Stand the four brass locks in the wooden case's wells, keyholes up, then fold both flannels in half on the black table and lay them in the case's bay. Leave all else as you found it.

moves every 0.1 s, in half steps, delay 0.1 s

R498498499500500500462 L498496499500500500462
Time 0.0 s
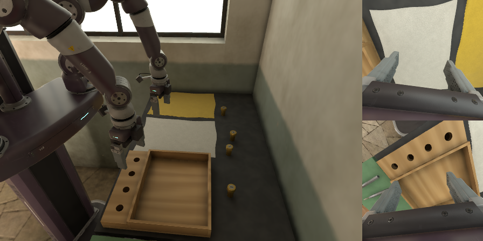C538 R460626372500600500540500592094e420510362 L478635455501600500539499592094e450514447

R507498490501500498500 L508496488
R520500476 L522498471501500498500
R534502459500498496500 L539498448500500496500
R548504443501496494500 L554496430501500494500
R556504435500496491500 L563494421499502493500
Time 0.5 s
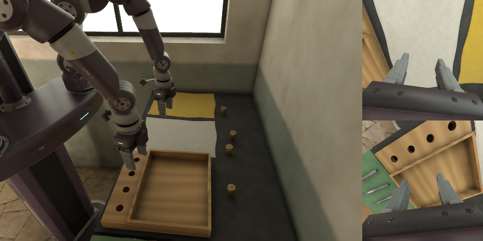C538 R465626365502600500539499592056e423511359 L485635447502600501539498592056e452515443

R557504434500496491500 L564494417497502492500
R554504435497496492500 L564496417
R555504433497496492500 L564494417496500494500
R557504434497496492500 L564494417497500492500
R557504434497496492500 L564496417497502492500
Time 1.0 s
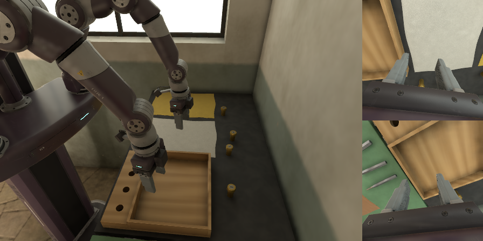C538 R482629347509600500535497594056e430517349 L503634424508600500539497592056e459519430

R557504434495496491500 L564496417494502493500
R557504434495496491500 L564494417494500493500
R556504435495496491500 L564494417494500493500
R556504435495496491500 L564496417494502493500
R557502434495498491500 L566496418494502493500
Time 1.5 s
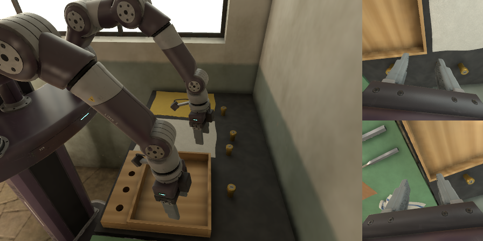C538 R498631329515599498531497595056e436525339 L521634401513599497540498592056e466526418

R557502434495498491500 L566494418494500493500
R556504435495496491500 L564494417496500494500
R555504437494496493500 L563496419496502494500
R547502445494498493500 L553496432494502495500
R534500459496498494500 L539496449495500496500
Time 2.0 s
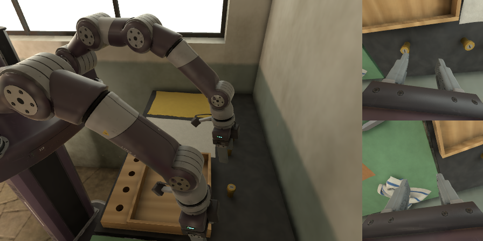C538 R514633310521598495528499596056e442538330 L539633379517598493541499591056e473540407

R519498478 L524494471497500497500
hold
R497496501 L498496499
hold
hold
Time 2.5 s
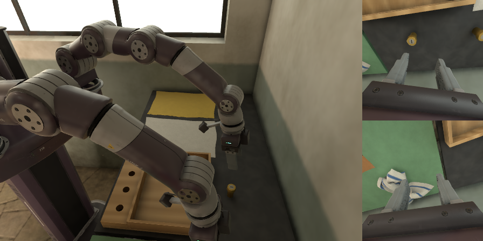C538 R518633306523597494527500596056e444544327 L544633373519598492541500591056e476546404

hold
L498496504
R496494505 L496494505
R494494504
hold
hold
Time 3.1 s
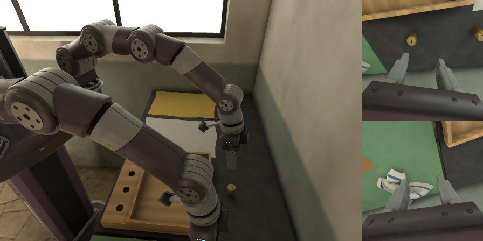C538 R518633306523597494527500596056e444544328 L544633374519598491541500591056e475546404

L497496501
B500504502
B499513508
B498525516
B496537524
B495547531
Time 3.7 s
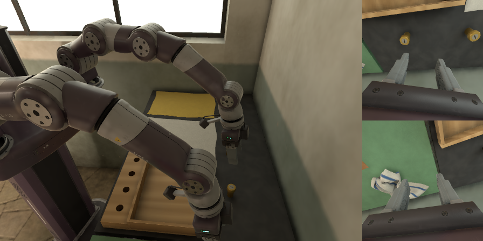C538 R521633314524597495525499597056e447544335 L546633382519598493539499592056e477546412

B494555536
B493560539
B493562540
B493561539
B494558537
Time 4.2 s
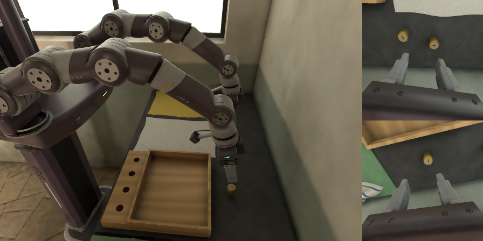C538 R540633365524597498512500599056e464544375 L555633436520598495526500597056e482546455

B494552534
B495544528
B497533522
B499521514
B500509506
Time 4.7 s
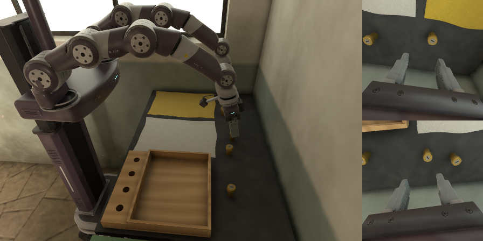C538 R549632411524597500500500600056e472544411 L555633483520598497514501599056e481546493

hold
hold
hold
hold
hold
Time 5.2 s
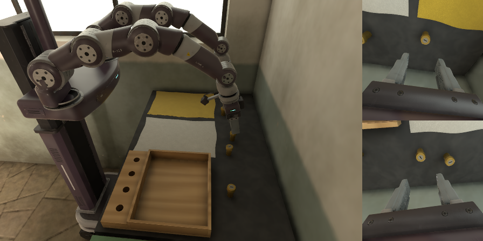C538 R550633413524597501499499600056e473544414 L555633486520598498513500599056e481546496

hold
hold
hold
R496516502 L496516502
R495536503 L495538503
